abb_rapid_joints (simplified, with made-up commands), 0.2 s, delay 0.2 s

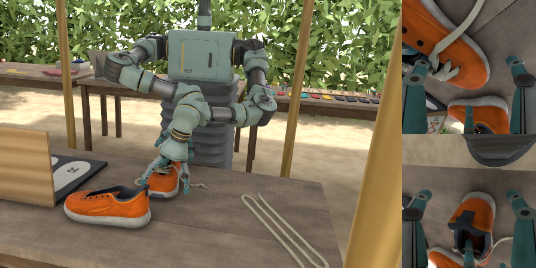R joints 84 5 -110 107 115 -109 77, 374 -30 59, 3 -30 -95, 46 85 -25, 142, tips 0 -82 146, 71 41 146, -71 41 146. L joints 62 15 -68 76 98 -97 -14, 558 6 52, 2 -30 -95, 12 95 -29, 142, tips 0 82 146, 71 -41 147, -71 -40 146. Torso joints 392. Base. Camera 1478 313 535, -93 -19 -32, -22 97 5
T_ROB_R: MoveAbsJ [83.6,5.1,-110.3,107.3,114.5,-108.7,76.9], v10, fine, tool0;
T_ROB_R: g_MoveTo 142.1;
T_ROB_R: Set_thumb [0.0,-82.4,146.1];
T_ROB_R: Set_index [70.9,40.9,146.3];
T_ROB_R: Set_middle [-71.4,41.4,146.5];
T_ROB_L: MoveAbsJ [61.6,15.0,-67.8,75.7,98.2,-96.9,-13.6], v10, fine, tool0;
T_ROB_L: g_MoveTo 142.1;
T_ROB_L: Set_thumb [0.0,82.2,146.5];
T_ROB_L: Set_index [70.9,-41.3,146.9];
T_ROB_L: Set_middle [-70.9,-40.4,146.4];
Set_torso [392.5];
Set_base [0.0,0.0,0.0];

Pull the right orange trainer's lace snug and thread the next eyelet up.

T_ROB_R: MoveAbsJ [83.5,5.4,-110.1,106.7,114.6,-108.7,76.0], v20, fine, tool0;
T_ROB_R: Set_thumb [0.0,-82.3,146.1];
T_ROB_R: Set_index [70.9,40.7,146.2];
T_ROB_R: Set_middle [-70.4,40.6,147.4];
T_ROB_L: MoveAbsJ [61.5,15.1,-67.9,76.2,98.1,-96.9,-13.3], v10, fine, tool0;
T_ROB_L: Set_thumb [0.0,82.1,146.1];
T_ROB_L: Set_index [70.8,-41.3,147.0];
T_ROB_L: Set_middle [-71.6,-40.6,146.6];
Set_base [-0.2,0.1,0.0];
